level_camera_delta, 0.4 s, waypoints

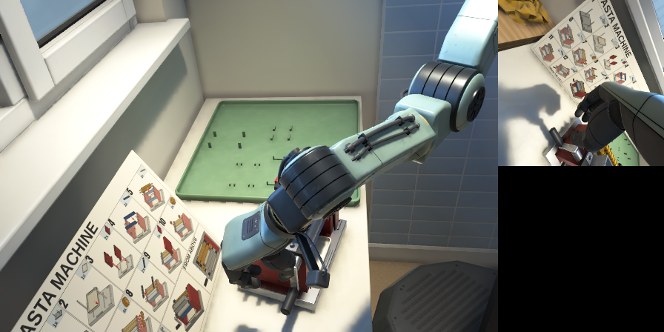R -32 573 483, 20 93 30, -97 16 16, 29, tips 19 32 149, 31 80 150, 8 80 150, -13 48 80. Base. Camera 720, -7 59 81, 99 11 0

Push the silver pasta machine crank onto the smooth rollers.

R484500466500501500530t500484500i500515500m500515500r500500500 B500500500
